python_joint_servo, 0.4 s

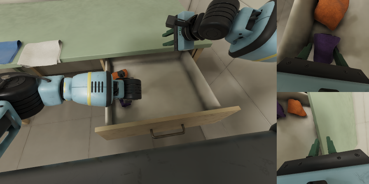R joints 115 52 -78 113 56 -59 -31, 629 -183 894, 68 30 -67, 70 1 72, 25. L joints 109 9 -105 93 46 -87 96, 531 26 655, 44 21 -87, 11 -98 -18, 69. Torso joints 292. Base. Head -8 58. Camera 217 -10 1178, 52 -7 -85, -14 -99 0
right.servo_j([2.012, 0.907, -1.353, 1.970, 0.979, -1.029, -0.537])
right.gripper.move(0.025)
left.servo_j([1.897, 0.154, -1.831, 1.618, 0.808, -1.520, 1.683])
left.gripper.move(0.069)
torso.move(0.292)
base.move(0.000, 0.000, 0.000)
head.move(-0.140, 1.014)

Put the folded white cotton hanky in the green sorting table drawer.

left.servo_j([1.901, 0.122, -1.844, 1.577, 0.834, -1.606, 1.682])
head.move(-0.139, 1.012)
